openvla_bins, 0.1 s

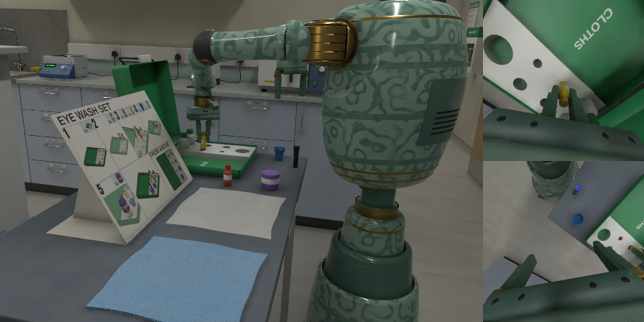R 175 -241 1461, -3 95 30, -79 16 -59, 110. L -137 -79 1458, -3 96 28, -95 6 -31, 20. Base. Camera 1249, 3 -95 -30

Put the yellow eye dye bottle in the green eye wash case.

128 128 128 128 128 128 255 127 129 129 128 128 128 34 128 128 128
